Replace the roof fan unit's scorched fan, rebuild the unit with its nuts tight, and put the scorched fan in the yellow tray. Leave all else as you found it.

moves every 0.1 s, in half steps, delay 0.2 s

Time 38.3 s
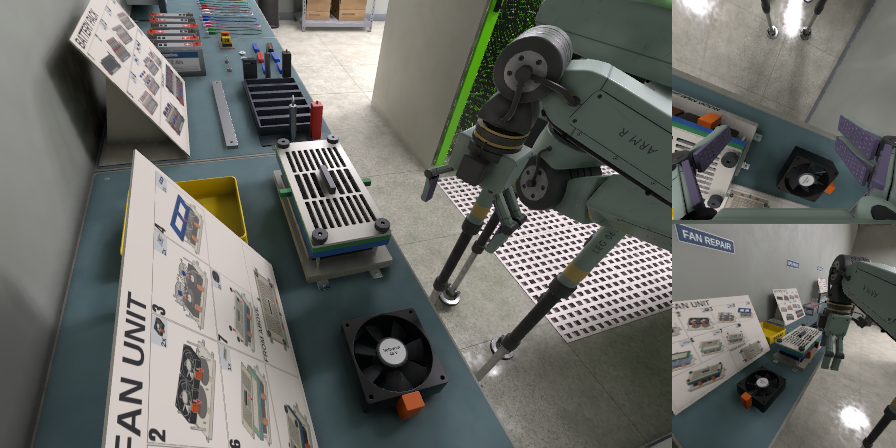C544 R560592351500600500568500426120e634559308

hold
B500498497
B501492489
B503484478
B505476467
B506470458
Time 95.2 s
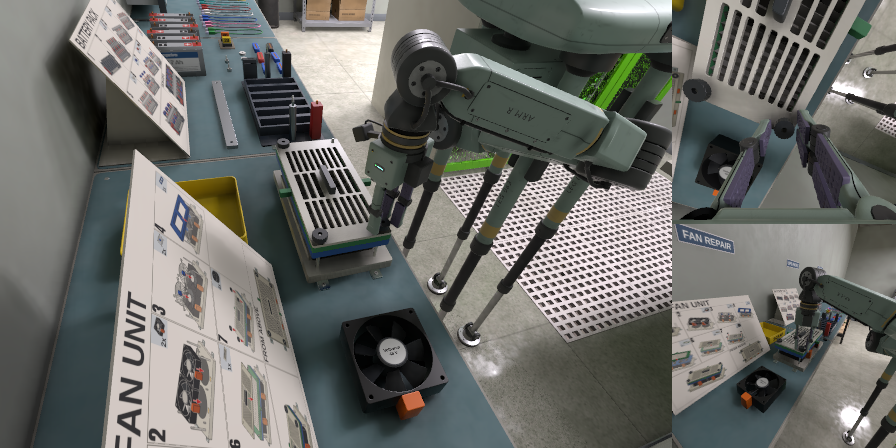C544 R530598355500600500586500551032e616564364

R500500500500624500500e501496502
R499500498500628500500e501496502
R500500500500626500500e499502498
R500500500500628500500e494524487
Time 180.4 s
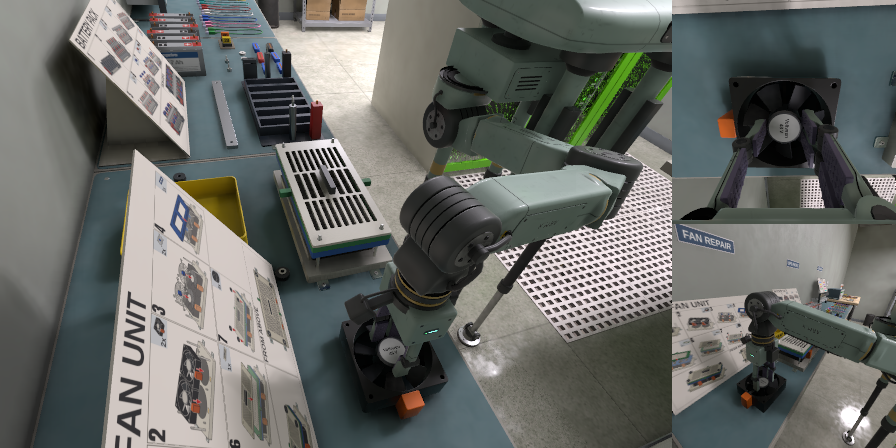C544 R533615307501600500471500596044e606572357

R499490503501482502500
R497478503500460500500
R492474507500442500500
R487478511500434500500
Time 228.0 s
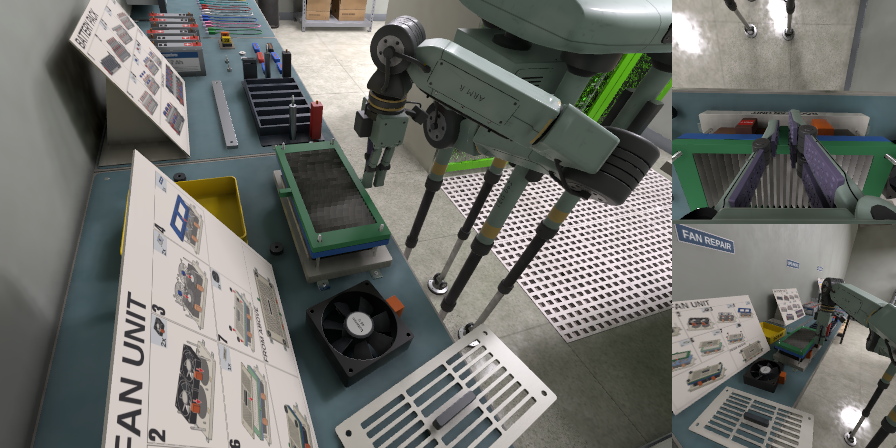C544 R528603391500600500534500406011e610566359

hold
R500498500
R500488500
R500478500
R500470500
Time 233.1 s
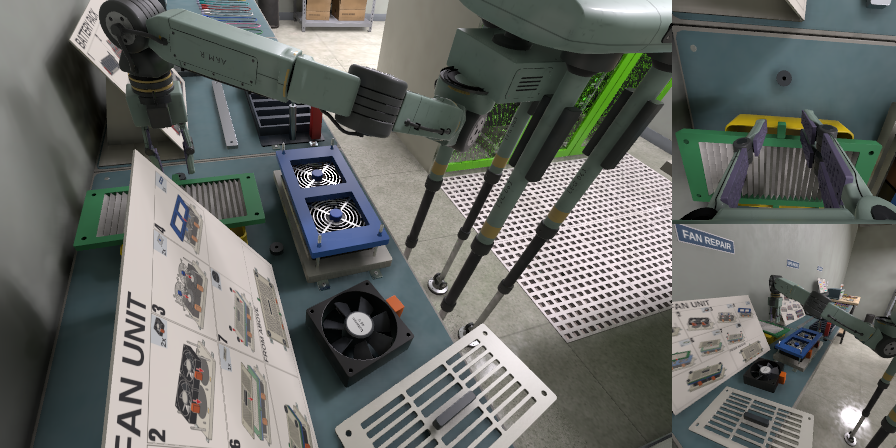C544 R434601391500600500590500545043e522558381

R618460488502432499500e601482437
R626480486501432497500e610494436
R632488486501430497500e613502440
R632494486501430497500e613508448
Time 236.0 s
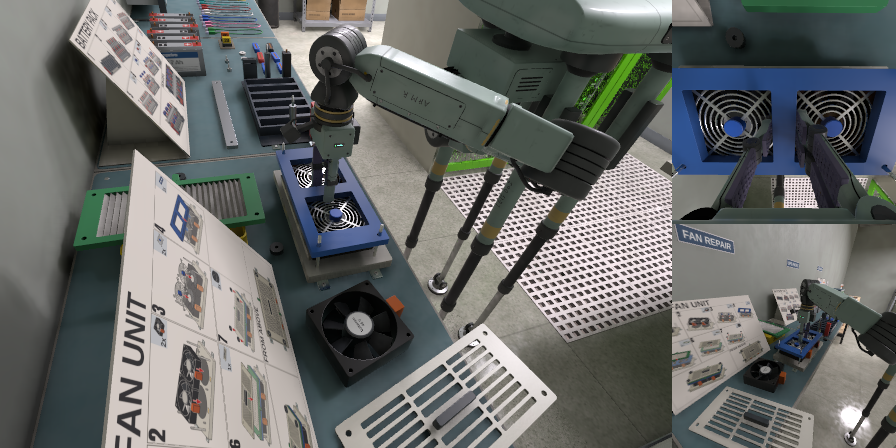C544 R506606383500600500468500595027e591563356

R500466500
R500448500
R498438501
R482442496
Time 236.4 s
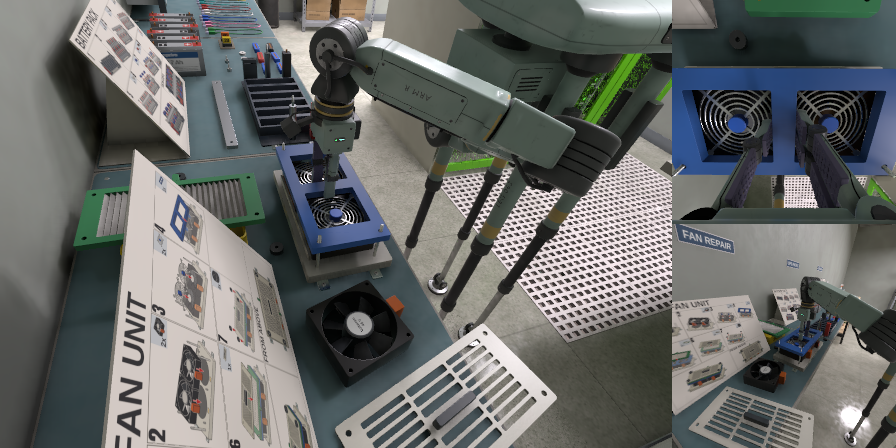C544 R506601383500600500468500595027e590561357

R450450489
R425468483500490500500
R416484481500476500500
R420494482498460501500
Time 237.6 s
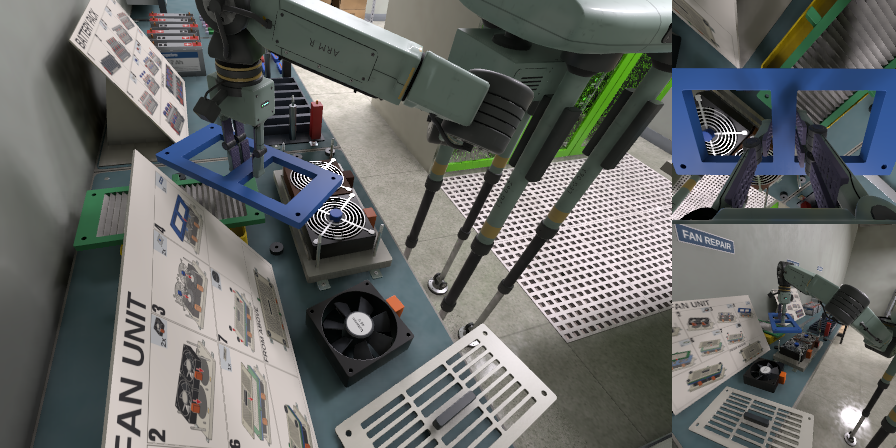C544 R468590374501600500407500537027e554553364

R434506484498432501500
R432510485498432501500
R434514486499436503500
R430524485499450503500
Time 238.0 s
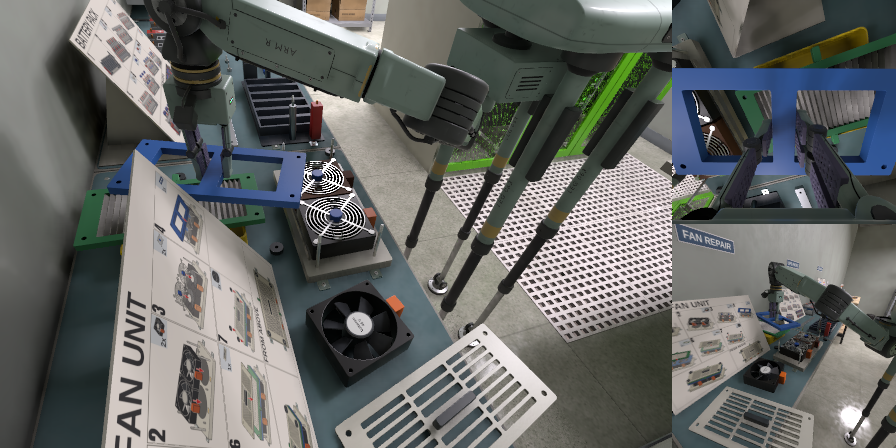C544 R455591371501600500401501490027e542553369

R427542484
R438554485500494500500
R461552490
R486540496
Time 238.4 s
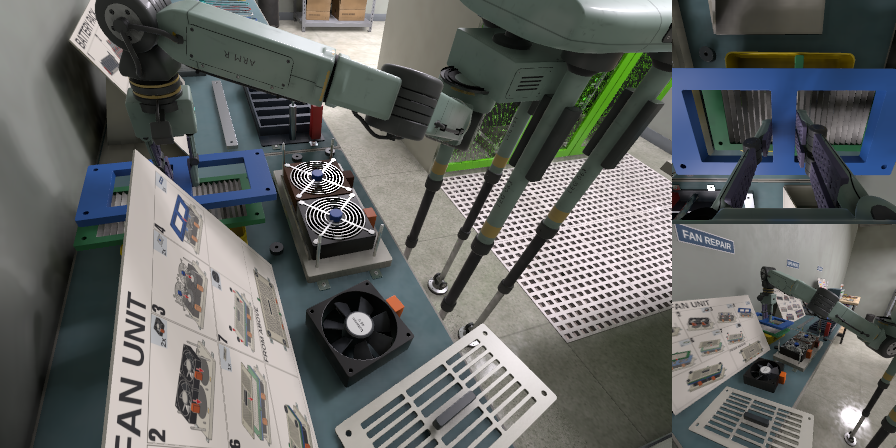C544 R441599368501600501405501467027e528559375

R497530499
R502518499
R500508500
hold
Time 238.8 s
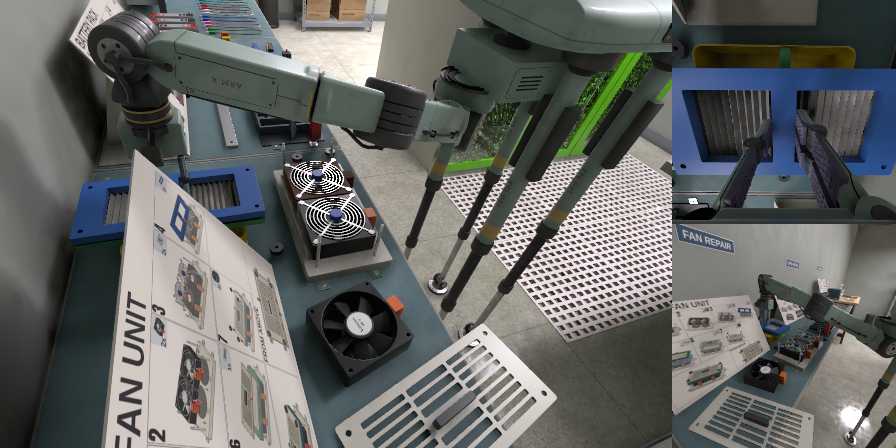C544 R439606367500600500405500467027e527562374

hold
hold
R500502500500500500512
hold
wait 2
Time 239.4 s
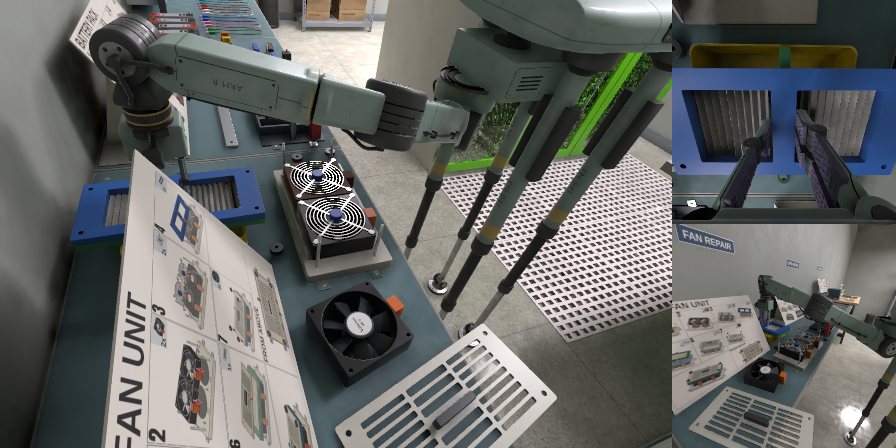C544 R439606367500600500405500467030e528562374

R501494502
R503476501
R510454505
R543450522
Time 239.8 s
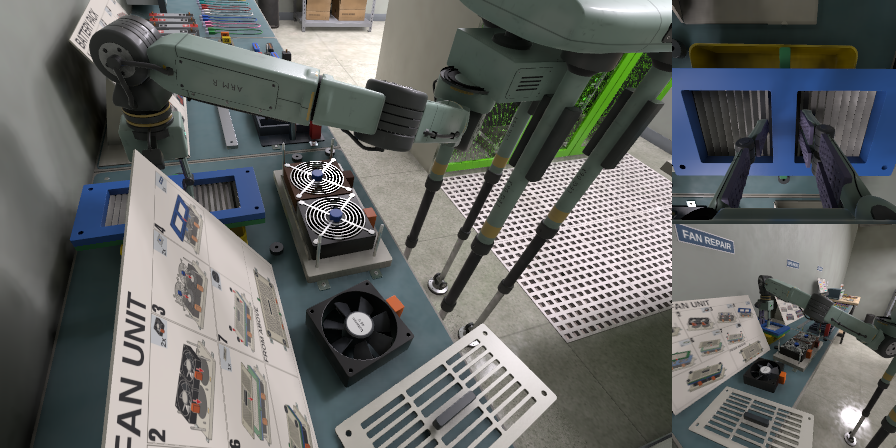C544 R439605368500600500405500467040e527561374

R580460539
R607480549e601482448
R614492553e605496448
R617500554e604496457
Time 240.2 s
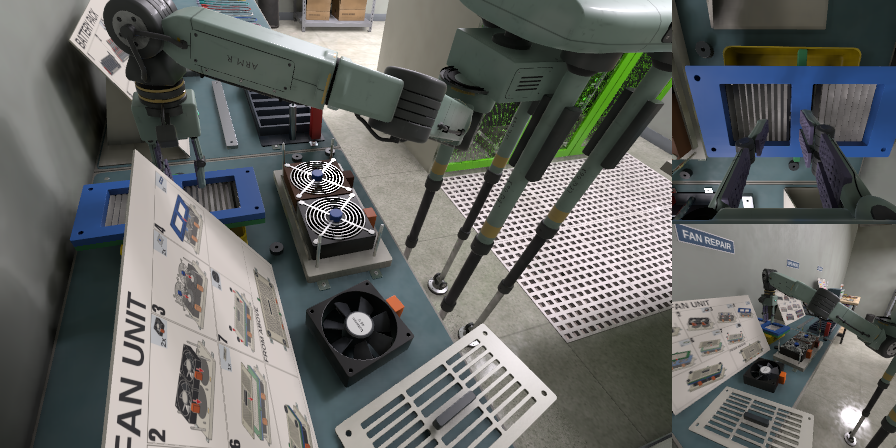C544 R450597373500600499405499468040e541555369

R618498558e595504462
R620498557e587518465
R615502555e584514474
R615506555e587508482
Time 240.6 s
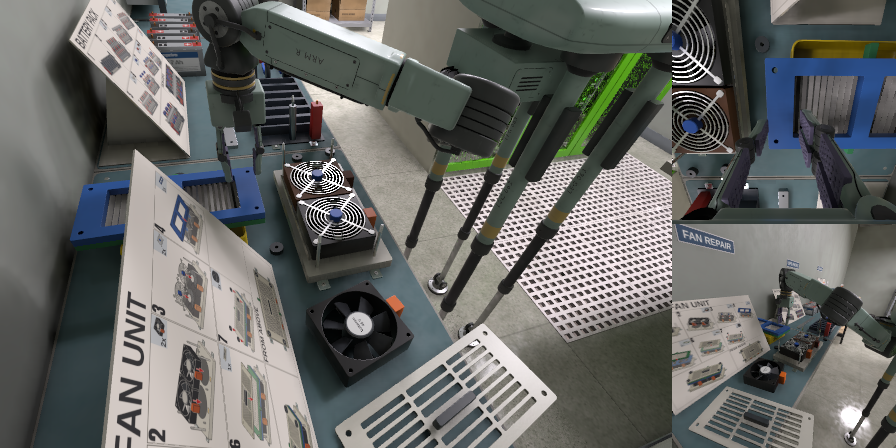C544 R473596384499600499405499468040e561556361

R606506551
R585520541
R560532529
R533538517
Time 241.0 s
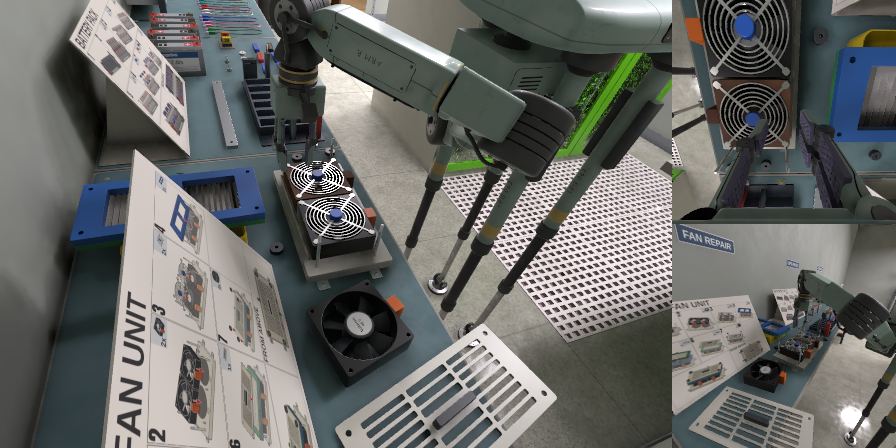C544 R495597395499600499405499468040e577556358

R513534506
R502526499
R500520500
R500510500
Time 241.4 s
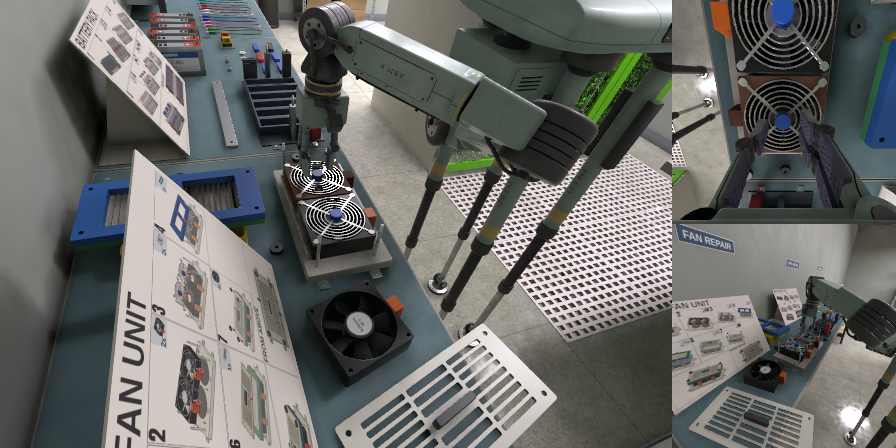C544 R501604398500600500405500467040e580559357

hold
hold
hold
R500500500500500500460
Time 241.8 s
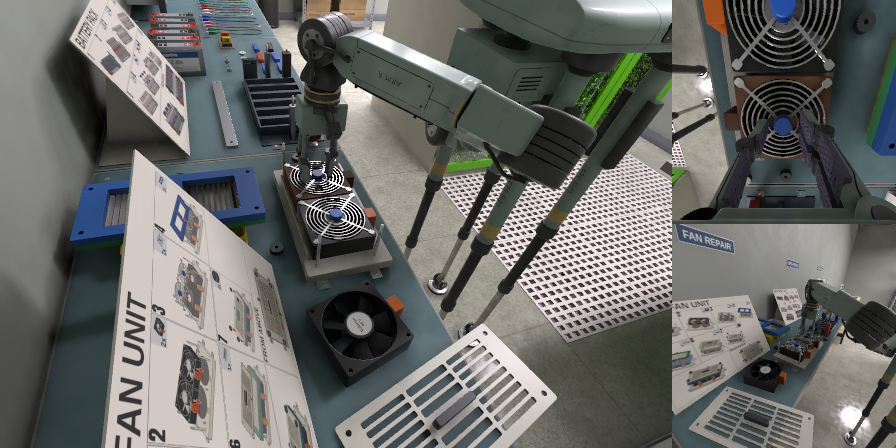C544 R501606398500600500405500467040e580560357

hold
hold
hold
hold
hold
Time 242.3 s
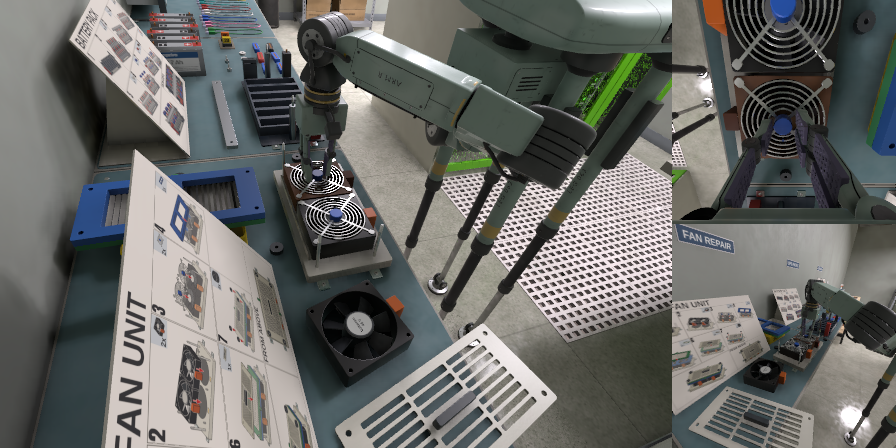C544 R501606398500600500405500468023e580560357

hold
hold
R497486499
R492460496
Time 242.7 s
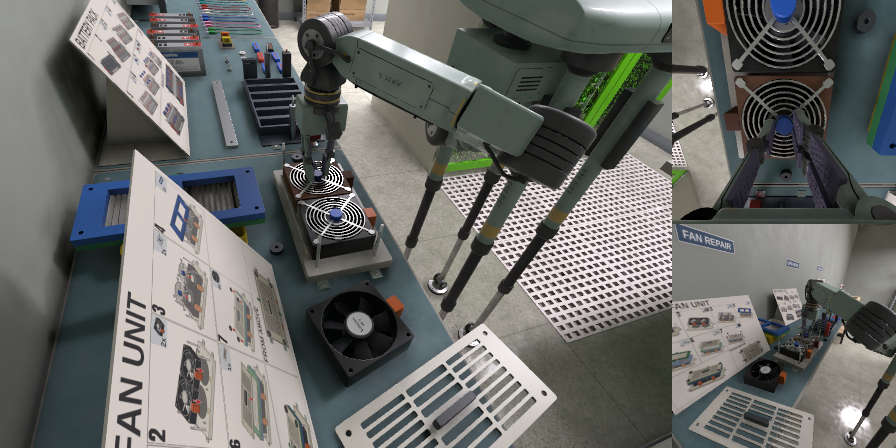C544 R501606398500600500405500468022e580560357

R470442485
R437438470e447480511
R405452456
R388474447
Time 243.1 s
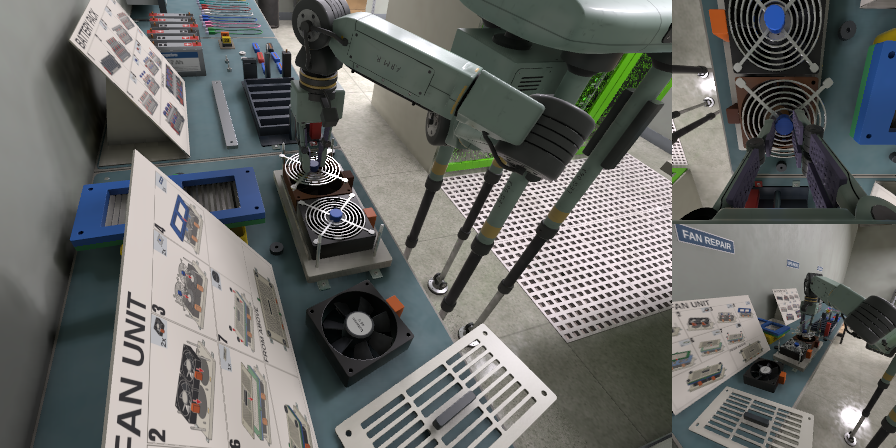C544 R497597396500600500405500467022e579557358

R380488443
R379496441
R377500440
R377502442
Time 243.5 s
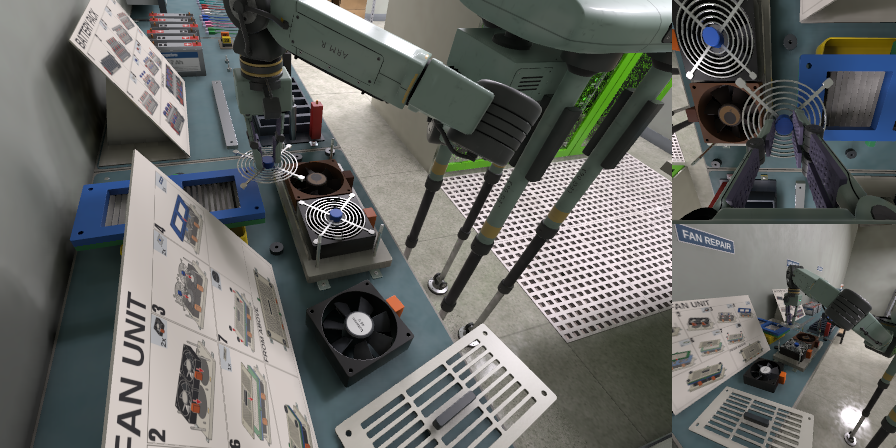C544 R472592383501600501405502467022e556555362

R379504441
R385510445
R407520455
R438530472
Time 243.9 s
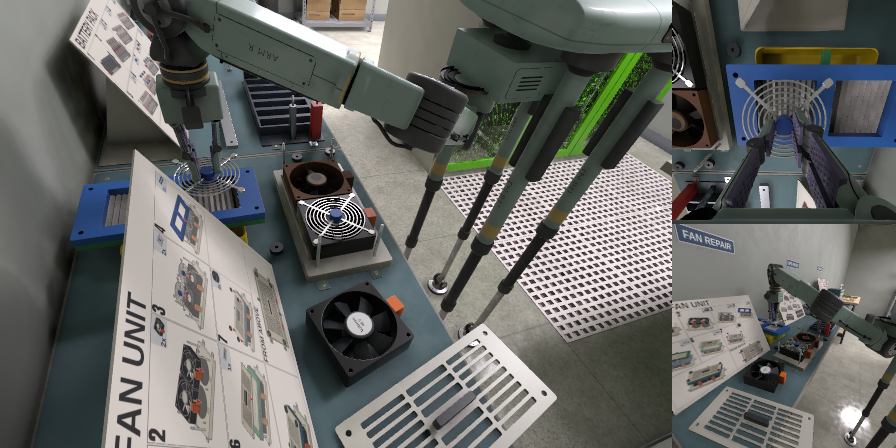C544 R448593372501600501405501467022e533558371

R467534483
R487530492
R497520497
hold
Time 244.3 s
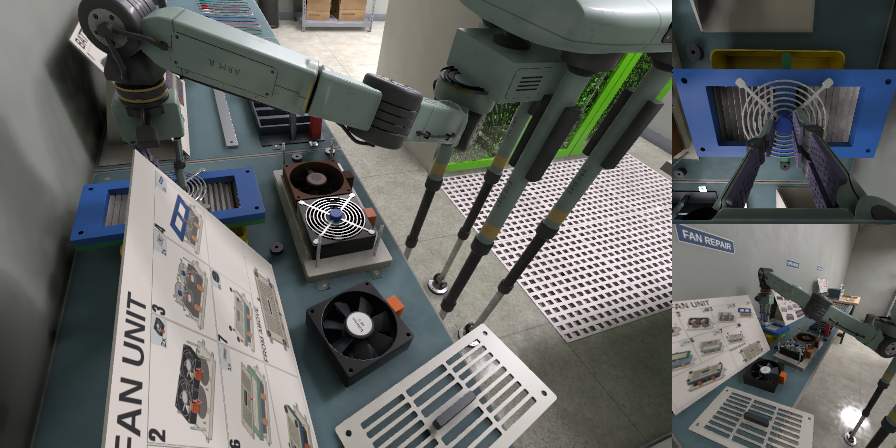C544 R439599367500600500405500468022e525562375

hold
hold
R500502500500500500538
hold
hold
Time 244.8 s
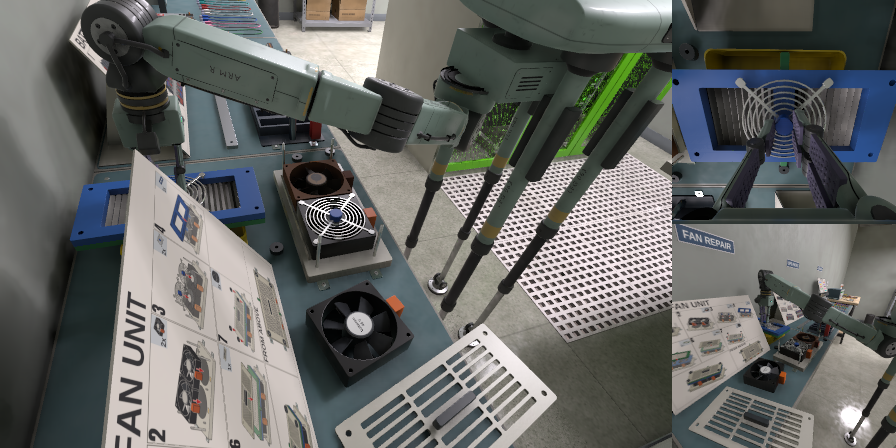C544 R439600367500600500405500468022e526562375

hold
hold
hold
hold
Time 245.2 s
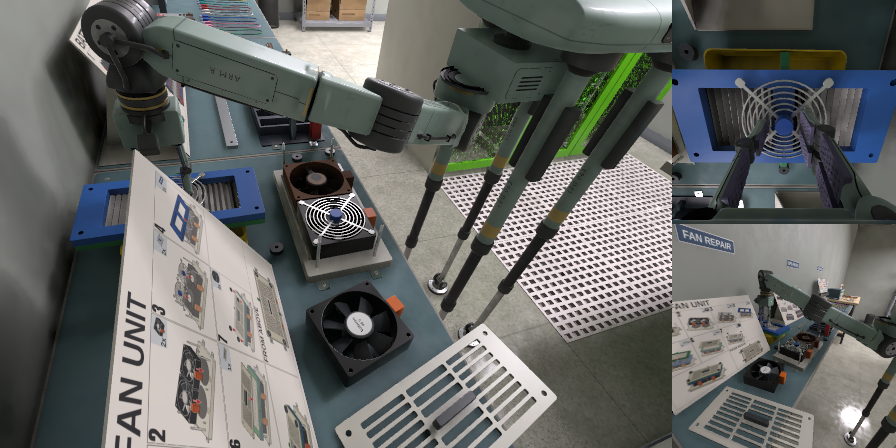C544 R439600367500600500405500468049e526562375

hold
R505486503
R513460508
R540446520
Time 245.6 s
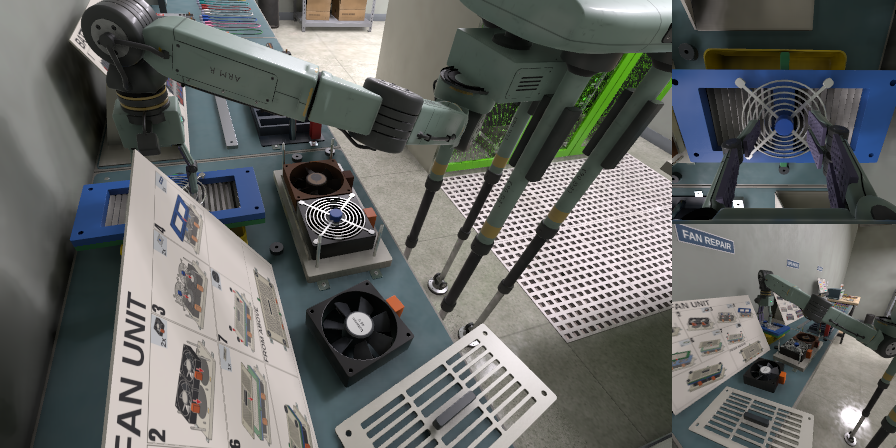C544 R439599367500600500405500468060e526562375

R578454537e573474461
R607472549
R617488554
R618496558
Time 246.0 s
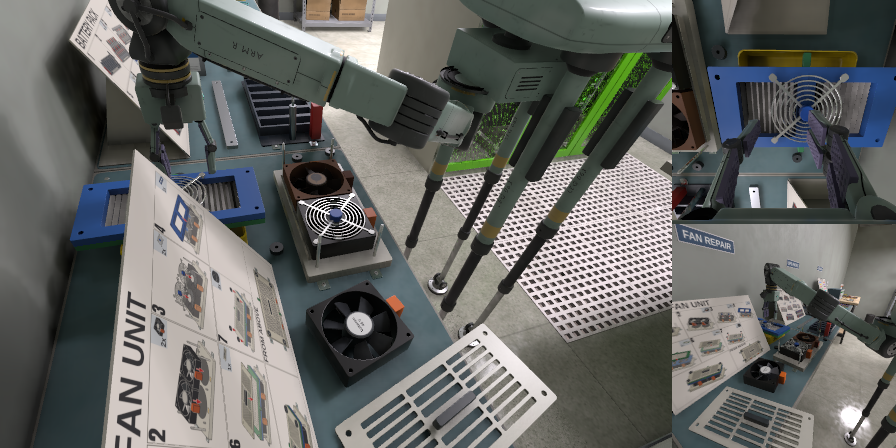C544 R453590374499600499405499467060e539557369

R621500559
R620504557
R618510558e594502477
R613522555
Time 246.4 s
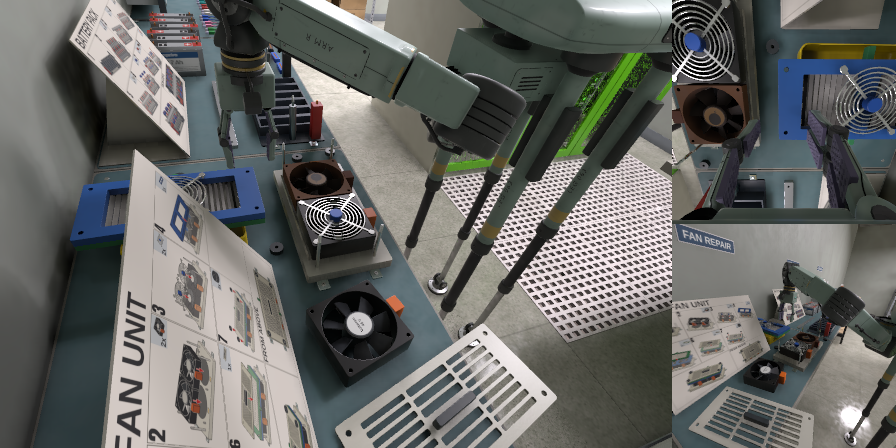C544 R477590386499600499405499467060e561553362

R608538553
R588556543
R553568527
R520564510
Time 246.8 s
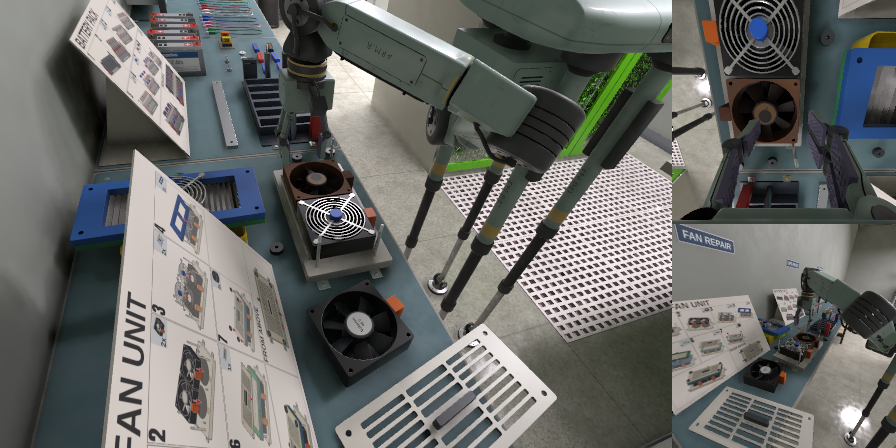C544 R498597396499600499405499467060e578556358

R508552504
R503534501
R500524500
R500516500
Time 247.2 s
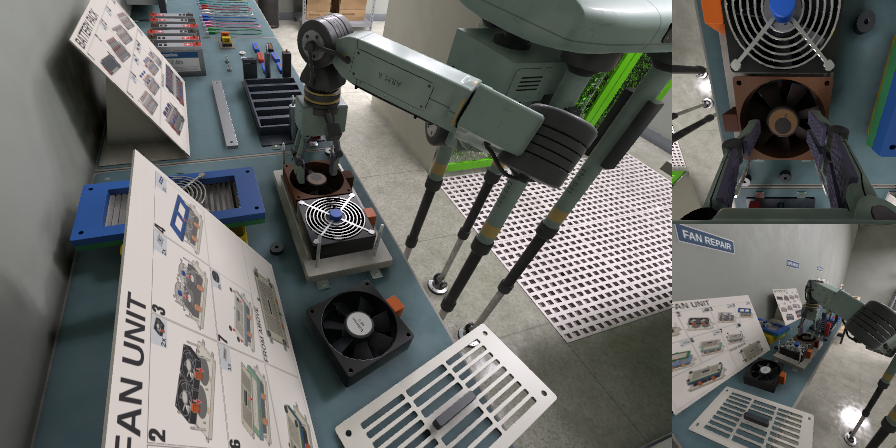C544 R501608397500600500405500467060e581560356

hold
R500502500
hold
hold
R500500500500500500460
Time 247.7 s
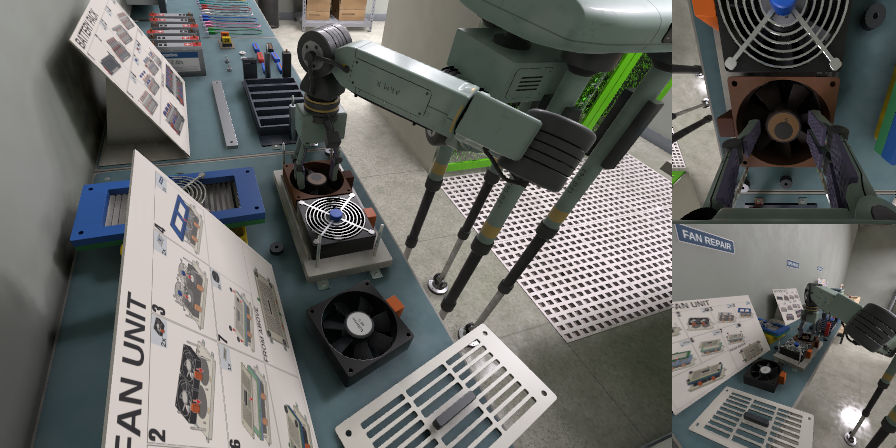C544 R501610398500600500405500468060e581561356

R500500500500500500460
R500500500500500500460
R500500500500500500460
R500500500500500500460
R497500499501500502490
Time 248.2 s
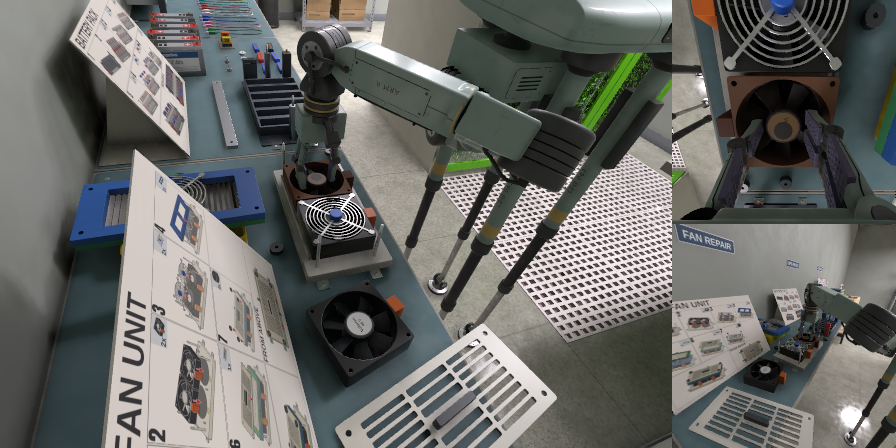C544 R501610398500600500405500468046e581561356

R497500499501500502490
R497500499500500500490
R497488499
R497466499e497492503
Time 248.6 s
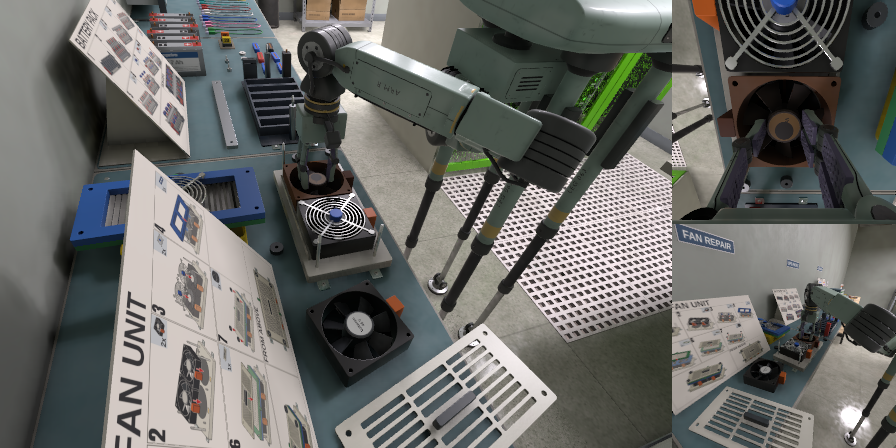C544 R501610398500600500405500468044e581561356

R498446501
R498436501
R500434500
R500436500
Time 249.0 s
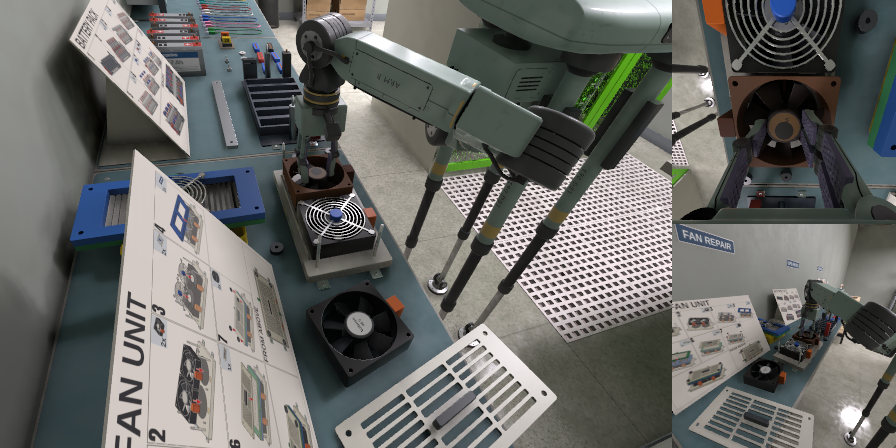C544 R501603398500600500405500468044e580558357

R495434504
R485426505
R457426516
R421442528e415464528
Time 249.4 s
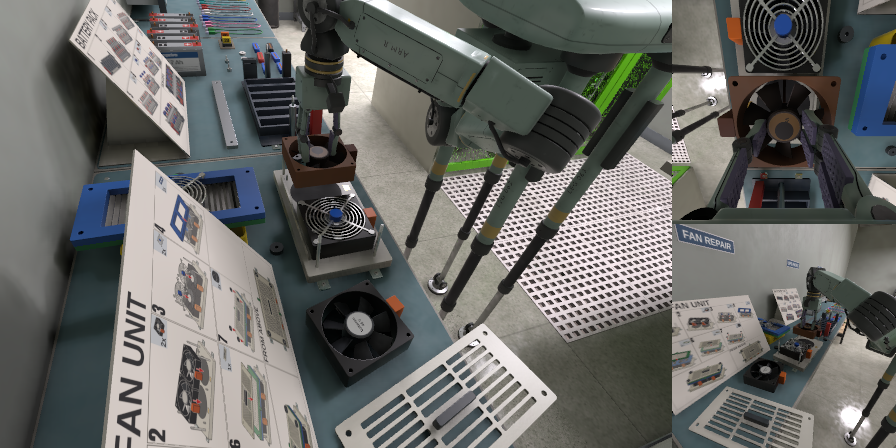C544 R500590398500600500405500468044e578551361

R392468538e379492523
R381494541e371510524
R377516543e376514533
R383534541499498503500e394514537
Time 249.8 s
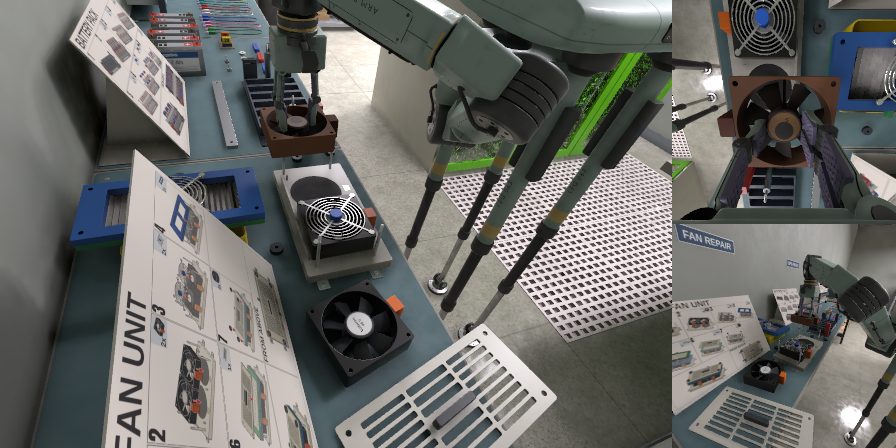C544 R484580404501600500405501468044e556548366

R396556536
R411582531
R436604523
R464612512
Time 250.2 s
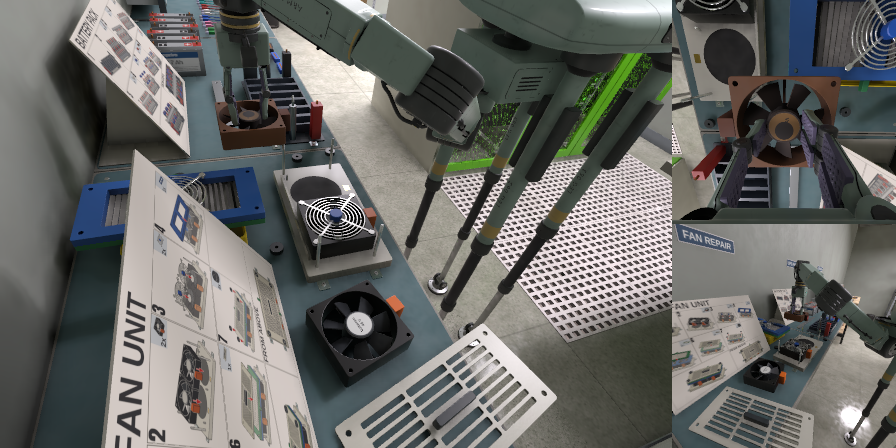C544 R461588412501600500406501467044e537552373

R487598504
R498576501
R502550499
R502532499
